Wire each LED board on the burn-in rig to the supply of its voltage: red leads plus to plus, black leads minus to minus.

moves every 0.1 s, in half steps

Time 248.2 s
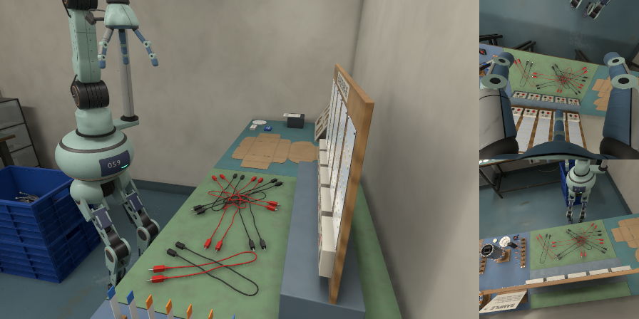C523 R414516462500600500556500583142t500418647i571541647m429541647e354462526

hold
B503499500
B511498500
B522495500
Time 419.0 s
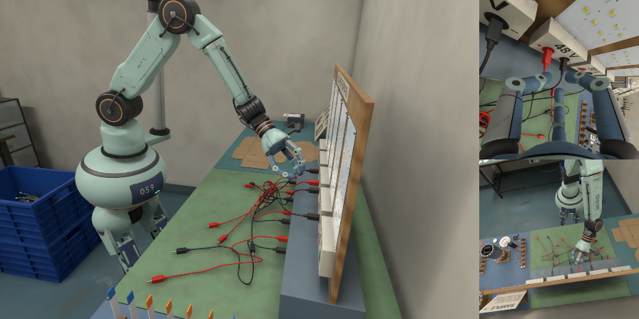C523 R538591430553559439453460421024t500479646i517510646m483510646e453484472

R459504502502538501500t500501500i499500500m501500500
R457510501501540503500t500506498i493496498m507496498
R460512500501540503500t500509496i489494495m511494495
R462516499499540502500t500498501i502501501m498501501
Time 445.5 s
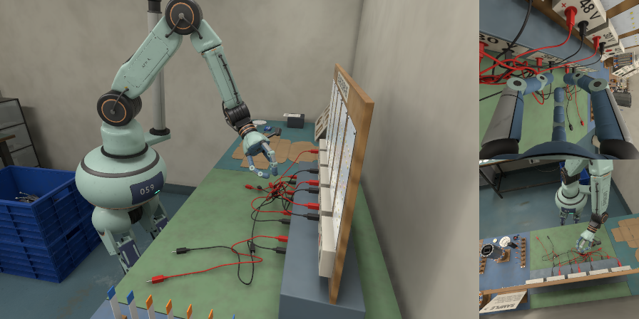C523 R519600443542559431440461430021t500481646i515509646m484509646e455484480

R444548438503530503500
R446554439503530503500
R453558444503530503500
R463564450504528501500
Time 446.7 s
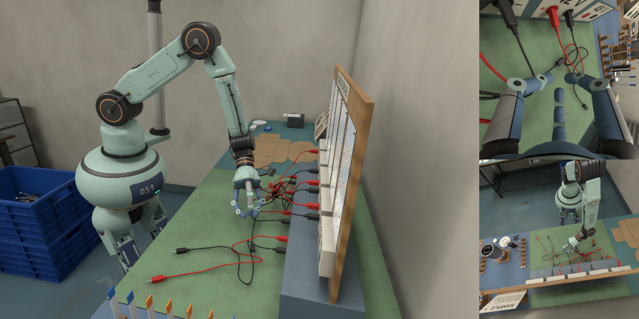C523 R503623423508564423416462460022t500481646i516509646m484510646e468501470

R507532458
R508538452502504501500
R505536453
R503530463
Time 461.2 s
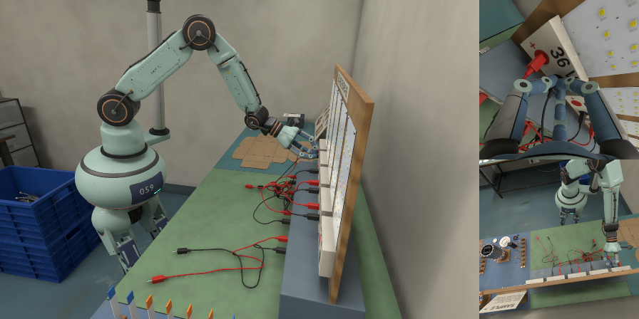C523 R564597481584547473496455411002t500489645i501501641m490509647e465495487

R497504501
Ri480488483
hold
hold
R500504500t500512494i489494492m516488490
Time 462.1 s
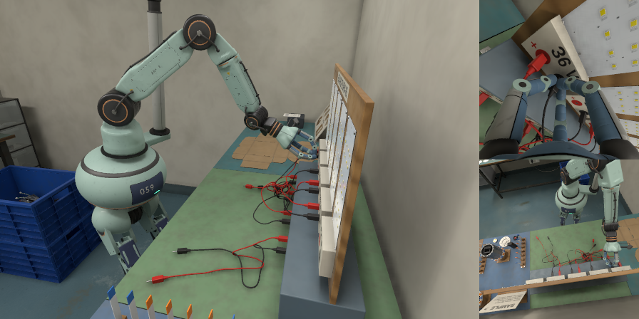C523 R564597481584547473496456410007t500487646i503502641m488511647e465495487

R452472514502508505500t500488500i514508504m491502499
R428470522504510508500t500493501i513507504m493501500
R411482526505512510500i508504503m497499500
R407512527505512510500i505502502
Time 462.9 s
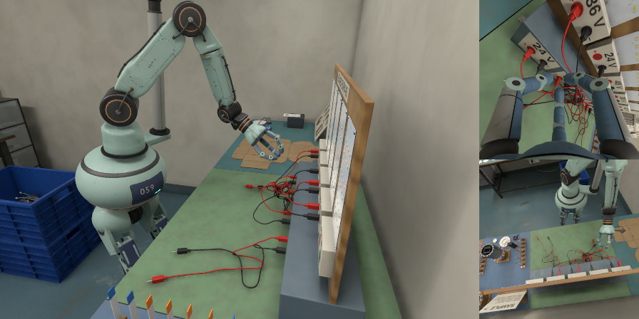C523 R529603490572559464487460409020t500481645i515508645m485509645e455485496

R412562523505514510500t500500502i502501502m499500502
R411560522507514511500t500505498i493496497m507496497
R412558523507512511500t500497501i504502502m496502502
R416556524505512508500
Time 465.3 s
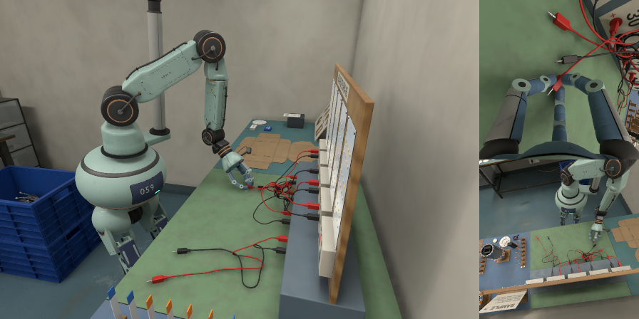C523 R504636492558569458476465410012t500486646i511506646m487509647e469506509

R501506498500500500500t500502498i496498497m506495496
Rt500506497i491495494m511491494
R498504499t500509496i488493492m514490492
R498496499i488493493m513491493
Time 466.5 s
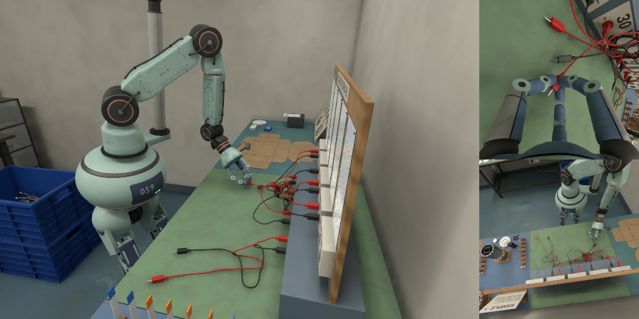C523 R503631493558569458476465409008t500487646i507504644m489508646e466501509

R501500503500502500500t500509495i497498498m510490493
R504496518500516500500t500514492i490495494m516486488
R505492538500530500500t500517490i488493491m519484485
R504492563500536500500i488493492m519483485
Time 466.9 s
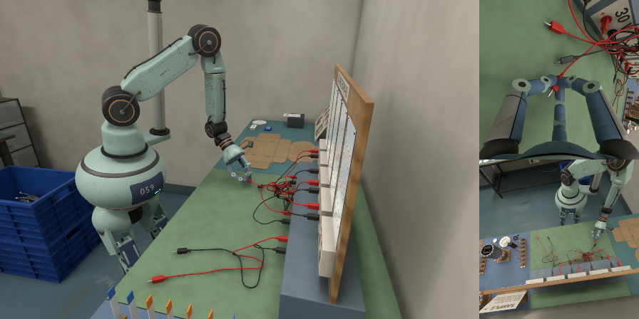C523 R503630498551569449463465414005t500488645i505503643m489508646e464501513

R506496581500536500500i490494494
R505504583500536500500i492495495m519483485
R505512577500536500500t500518490i491494494m521482483
R503516559502536501500t499517490i492495495m519482484
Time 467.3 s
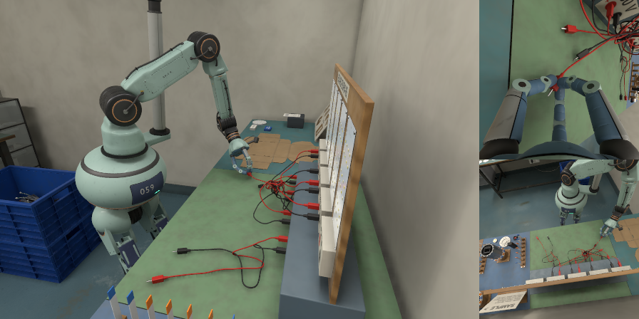C523 R504632515536569437441465428005t500487645i504502642m489507646e461506526

R502518539502534501500t499517490
R502518518502522501500t499517490i493496495
R500516506
R500512500
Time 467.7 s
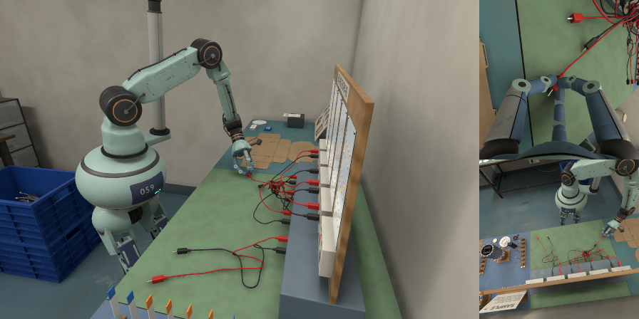C523 R504635518527570433432465436005t500487645i504503642m489507646e463513530

R500508500t499513493i495497497m516487489
Rt500504498i498499499m505495497
Rt500499500i501500500m499500500
Rt500497500i503501500m497501500
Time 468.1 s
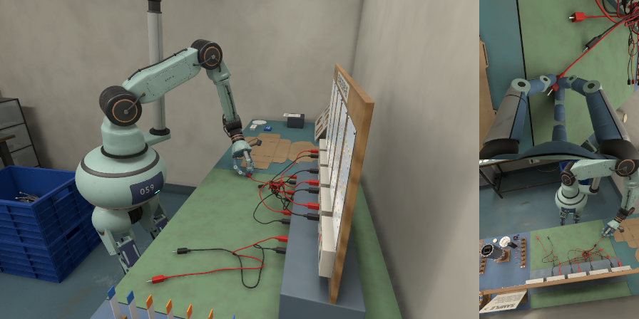C523 R504636518527570433432465436008t500486646i505503642m487509647e463513531

Rt500497500i503502501m497501500
hold
hold
hold
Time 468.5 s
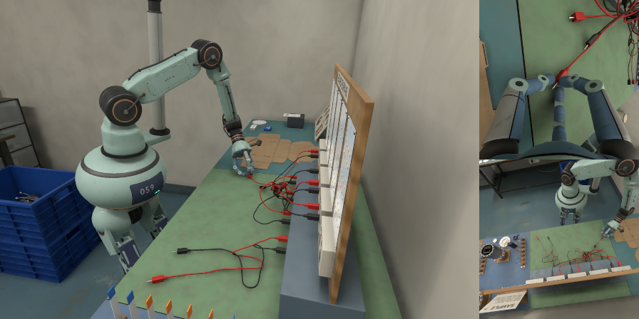C523 R504636518527570434432465436012t500484646i507504643m485509646e463513531

Rt500498500i501500500
R500498500
R499492502
R497482507i503502501
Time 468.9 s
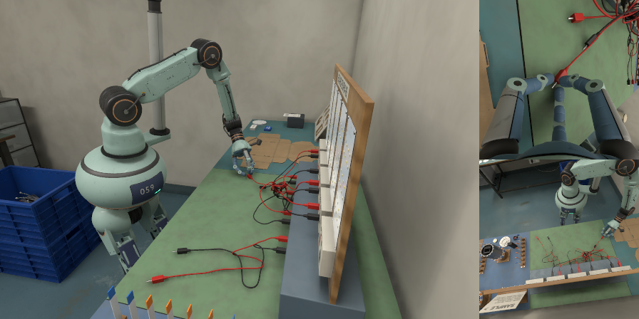C523 R504635519527570434432465436014t500482646i508504643m485509646e463513530

R496474511i505504502m499500500
R496480509t500499501i506504503
Ri506503502
Ri504502502m499500500
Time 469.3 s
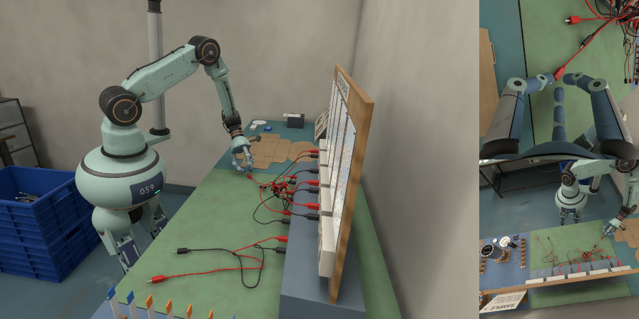C523 R503631520527570434432465436020t500481646i514508646m484509646e461510531

hold
R500500500499498502500
R498498499500484500500
R496496499500470500500
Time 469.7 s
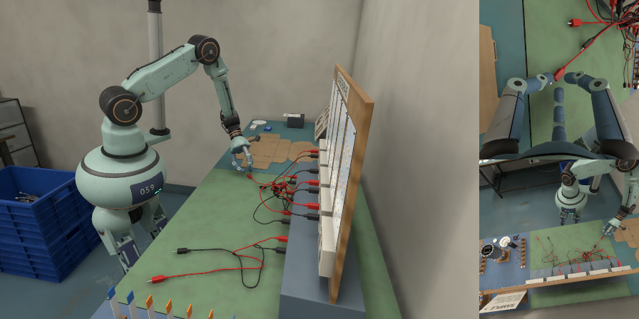C523 R503631520532570436437465430021t500481647i516509647m484509646e461509531

R496494499500462500500
R497496497502462501500
R500496496502462501500
R500494494500462500500
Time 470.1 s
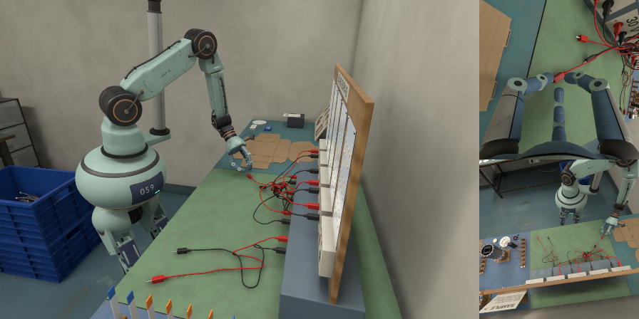C523 R503630520549570448460465415021t500481647i516509647m484509646e459504528

R501494492500464500500
R500494489501464503500
R502494490501462503500
R502494490500462500500
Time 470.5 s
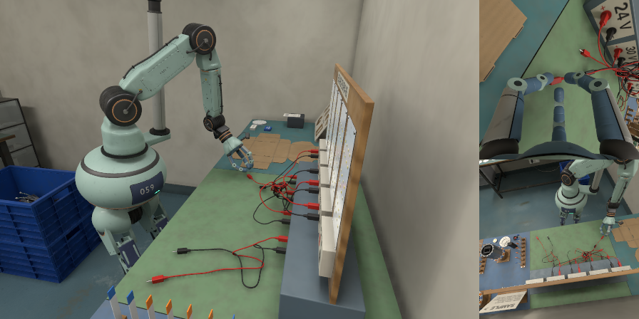C523 R504629518561571464486465407021t500481647i516509647m484509647e458500523

R502494488500462500500
R502494488502462501500
R503494486501464503500
R503496486499462502500
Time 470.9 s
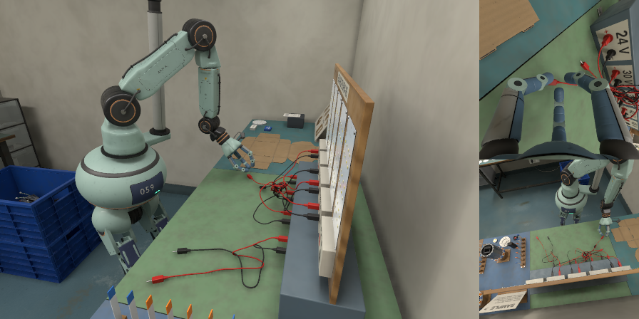C523 R505627516567572483513465407021t500481647i516509647m484509646e460496515

R503496486500462500500
R506494485500462500500
R506494485500462500500
R505496487501462503500
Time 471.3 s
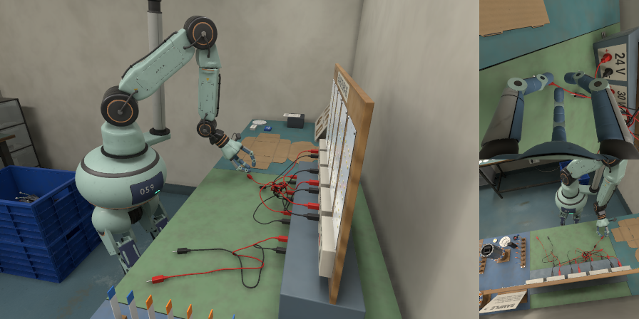C523 R506627514569572500536465414021t500481647i516509647m484509647e462495504

R505496487501462503500
R503496486499462502500
R505498487500462500500
R504498489500462500500
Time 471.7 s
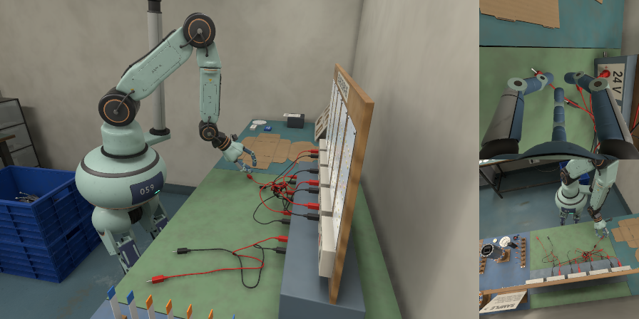C523 R507626512566573519559465427021t500481647i516509647m484509647e463493491

R504498489499462502500
R504498489499462502500
R504498489499460502500
R504498489499460502500
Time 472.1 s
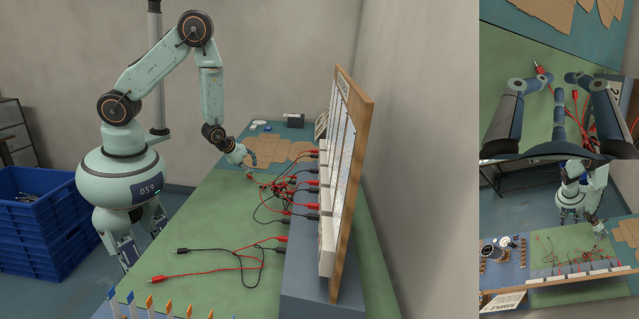C523 R507625510557574536578466448021t500481647i516509647m484509647e463493481

R502496488499462502500
R502496488499462502500
R505496487500462500500
R505496487500462500500
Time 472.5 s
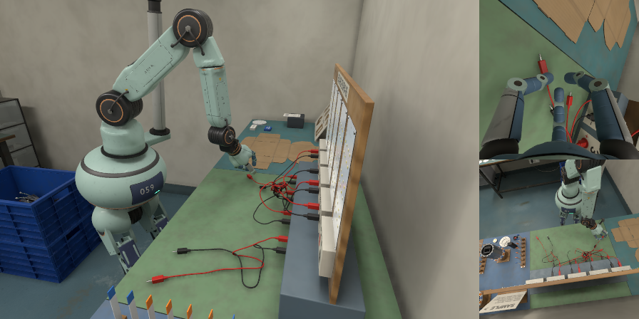C523 R508625508542574552591466475021t500481647i516509647m484509647e462493473

R504498489497462501500
R505498491497462501500
R505498491499462502500
R504498491499462502500
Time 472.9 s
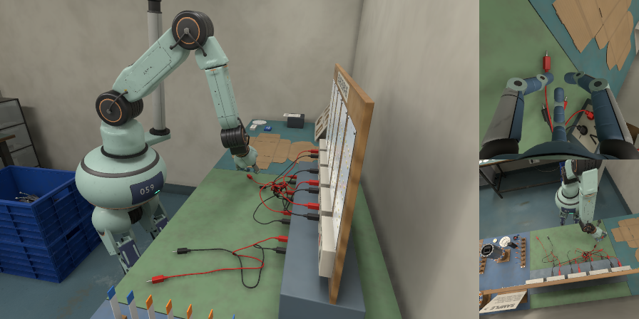C523 R508624506525575561594466503021t500481647i516509647m484509647e463494469

R504498491498462499500
R505498493498462499500
R504498495497462501500
R504500495497462501500
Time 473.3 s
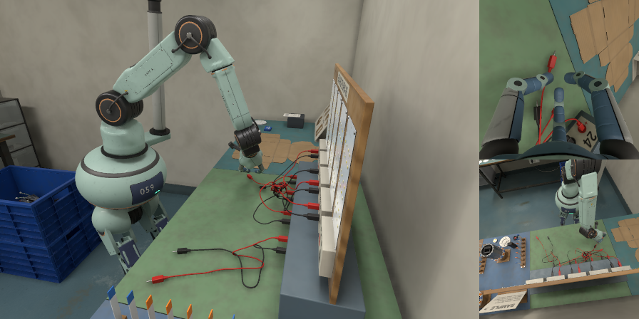C523 R508624504507576564589467530021t500481647i516509647m484509647e465497467

R503502497498462499500
R505502498498462499500
R504502500497462501500
R502502501498464499500
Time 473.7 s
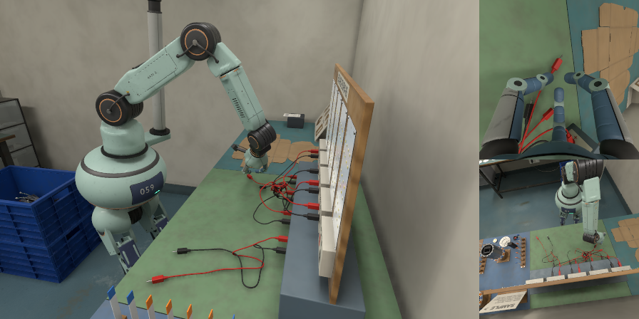C523 R509624504489577562577467555021t500481647i516509647m484509647e468502468

R500502500500478500500
hold
hold
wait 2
R501500503
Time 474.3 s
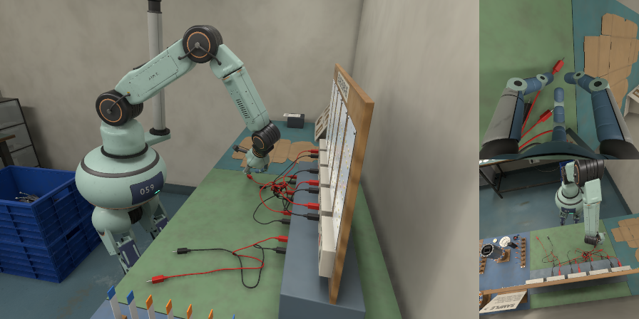C523 R508624503485577562574467559021t500481647i516509647m484509647e469503469

hold
hold
hold
R500514511509488504500
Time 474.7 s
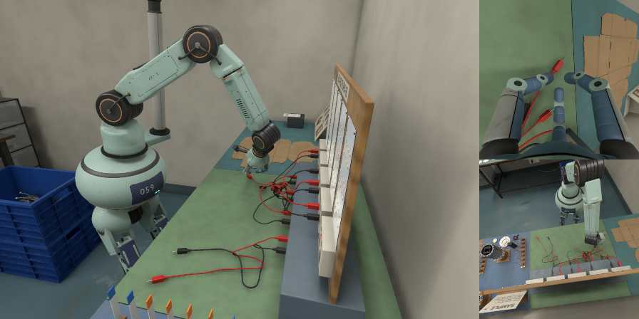C523 R508624504485577562574467559021t500481647i516509647m484509647e469503469

R501526520521476508500
R503532525524472509500
R502530524524474509500
R495532524515484506500
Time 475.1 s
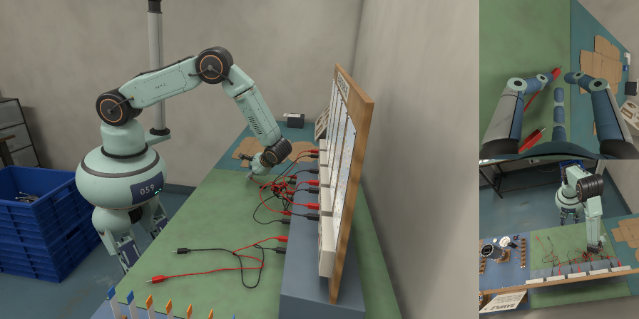C523 R508630509468565569564461567021t500481647i516509647m484509647e477518469

R491534524506494502500
R490526520
R490520515
R493512512
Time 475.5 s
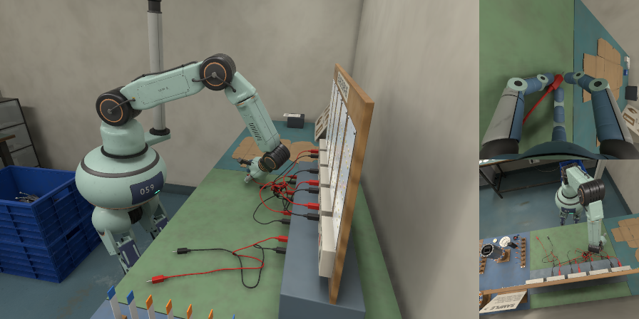C523 R506636513465563570562460567020t500483646i516509647m484509646e479524471

R496508509t500504500i496498500m504498500
R497508507
R498510506t500502501i495497500
Rt500496502i495497500m498499500
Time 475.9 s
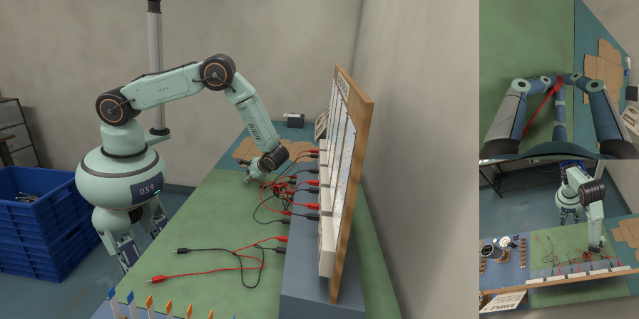C523 R505636514465563569562460567013t500488645i513507647m487510647e480524472

R501510503t500499500i497498498m502496498
Rt500502499i493496495m508492495
R501510503t500506498i490494493m512489493
Rt500506498i491495494m512489493
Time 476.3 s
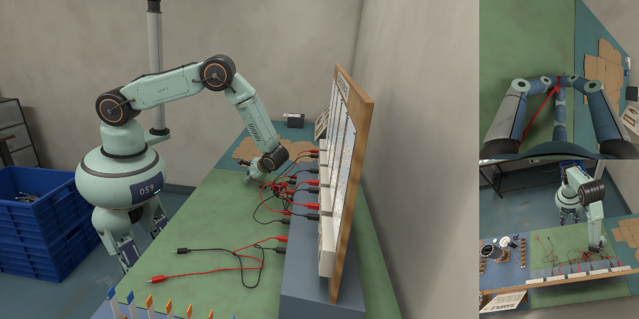C523 R505637514465563570562460567007t500489644i508504644m489510646e480524472

R501508503
R502502501
R503494499m511489493
R504482495
R505474493t500506497i497499499m509491494
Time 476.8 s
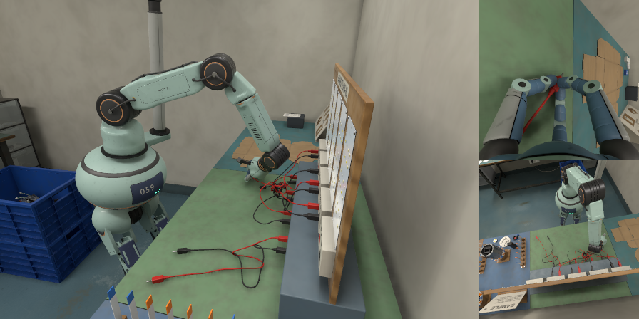C523 R506635514465563570562460567005t500488645i504502642m489509646e479523471

R502480494t500505497i502501501m507492495
hold
Ri502501501
Rm506492496
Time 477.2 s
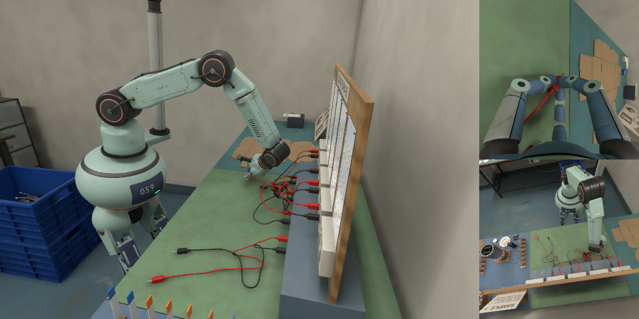C523 R506632513465563570562460567007t500487645i506503643m489509646e478521471

hold
R501498498500502500500t500506497i499500500m507491495
R496484492502516501500t500509496i493496496m510489493
R494466483502530501500
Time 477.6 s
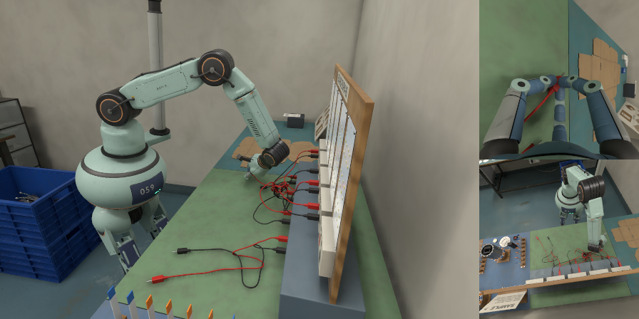C523 R506632513467563570564460566007t500487645i506503643m488508646e477519470

R491450462502534501500t500511495i492495495m512488492
R488444446504534501500t500513493i491495494m516486489
R489448434504536501500t500516491i489493492m519485486
R490454426504536501500
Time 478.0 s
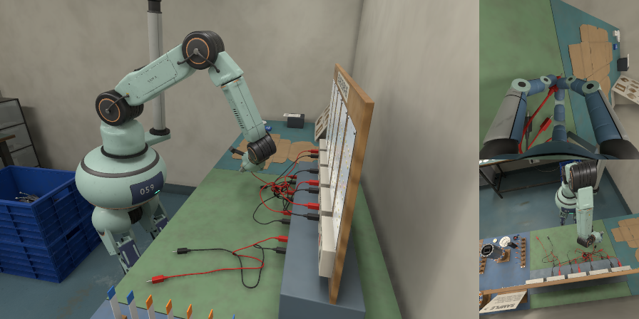C523 R505620502489561578581459543004t500488645i503502642m488508646e469506461

R489460421504534501500i490494493
R488468419504534501500i491494493
R489474415504536500500
R491478415503534499500
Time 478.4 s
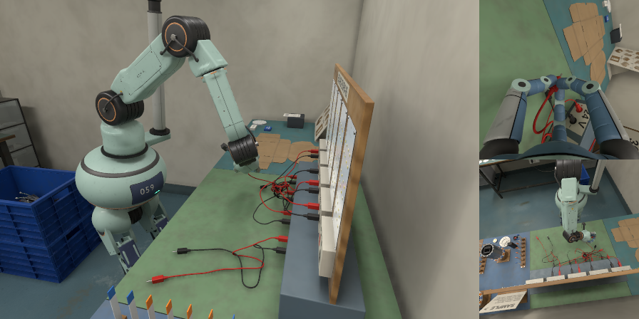C523 R503612484511559580589459518004t500488645i503502642m488508646e459498450

R493482416502534501500
R492486414504536501500
R493490412503536499500
R493494412503534499500
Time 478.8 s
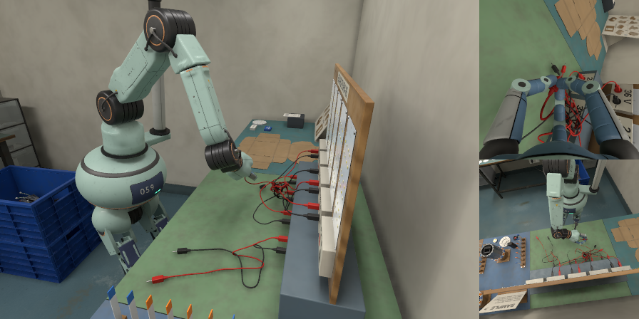C523 R502609467529557577591459496004t500488645i503502642m488508646e450495441

R494496414503534499500m518484486
R496500415503536499500
R494502412503536499500
R494504414503534499500t499516490i492493493
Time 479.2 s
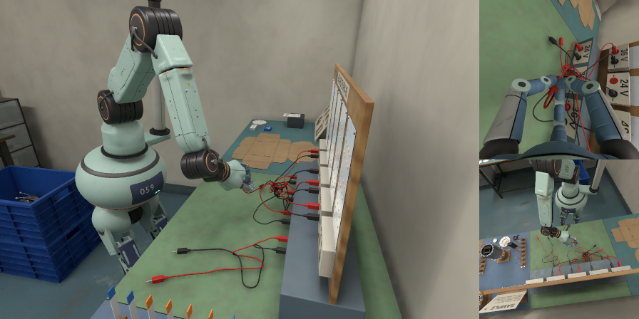C523 R502608445551555566585458468004t500488645i503502642m488508646e444496432

R496506415501536498500
R497510416501536498500
R497512416501536498500t499517490i491493493m519483485
R498514414501536496500t499516490i492494494m518483486
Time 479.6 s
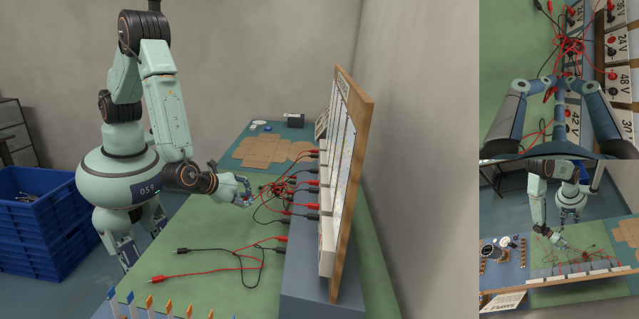C523 R502610426568553551573458446004t500488645i503501641m488507646e439498426

R498516414501536496500t499517490i491493493m519483485
R497518416501536498500t499520488i488491491m522481482
R498520414501538498500t499523486i486490489m525481480
R499522416501536498500t499525484m527482478
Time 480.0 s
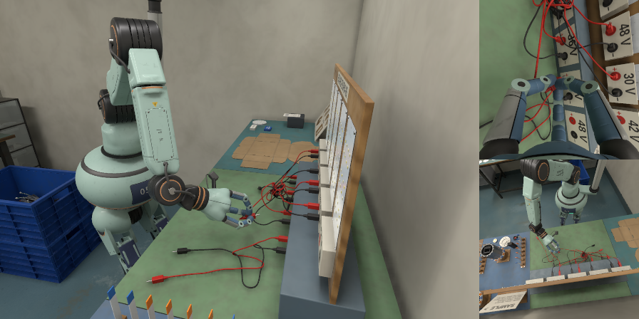C523 R503614409579551534558458430004t500486646i502500640m487505646e436503419

R500526415499536497500t499525484i489493492
R502528415499536497500t499525483i492494493m530485477
R504530416499538497500t499526483i495495497
R508532417498538499500t500521487i492496493m531487477
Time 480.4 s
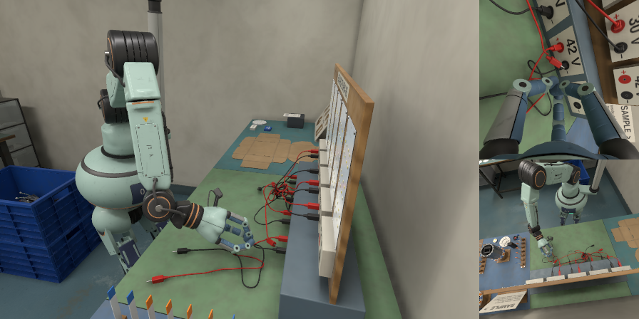C523 R503619391586549512536457417003t500490643i492496633m491503644e435509414

R516534429498536499500t500516490i497497499m521487482
R524532443499534497500t500495505i520510517m494501505
R516520470499522497500i521510517m491500505
Rt500495503m493500505
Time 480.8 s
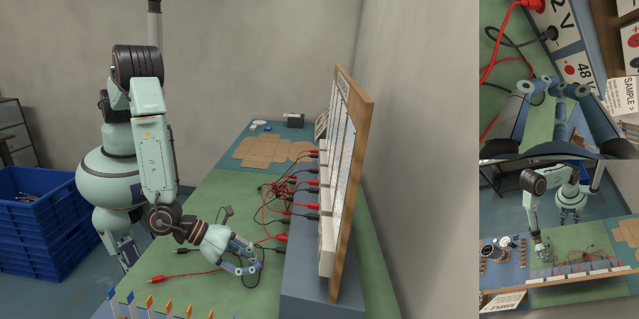C523 R507627375587548489512457411003t500490646i491496635m495507645e438516412

Rt500501500i517509511
R500500500t500503499m500496500
Rt500503499
Rt500501500
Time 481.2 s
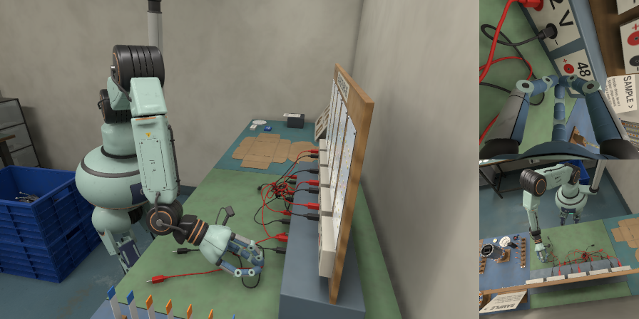C523 R507627375587548488512457411003t500490647i507504646m491506647e438516412

hold
R500494506t500490500i509505501m492504500
R501482520502502501500
R503468537501504503500t500492500
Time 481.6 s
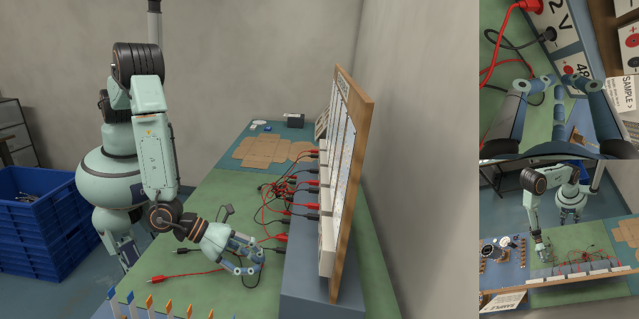C523 R507625377587548488511457410015t500484646i513508647m487507646e438514414

R509460561500506504500
R515458578500508504500
R519464586503508503500
R517476590503506503500
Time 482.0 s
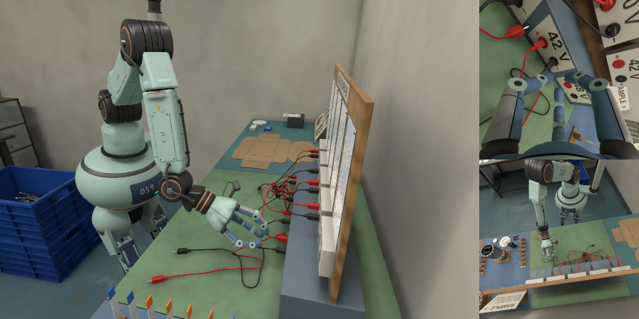C523 R510616392585550483507458410022t500481647i516510647m483509647e442501425

R512496592501506503500
R507516590500506504500
R504534581502506505500
R501542565503506503500
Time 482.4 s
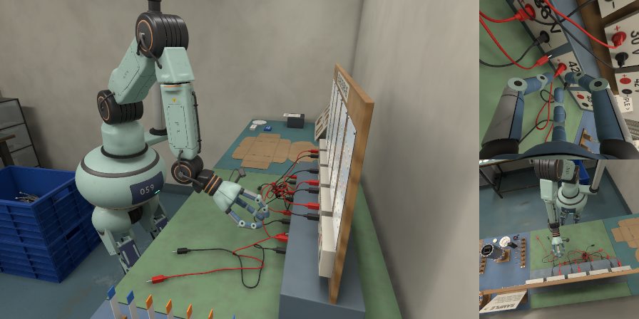C523 R511618409582553480504459409022t500481647i517510647m483509647e449499434

R502540541
R502530522500502500500
R502516507
R501504503
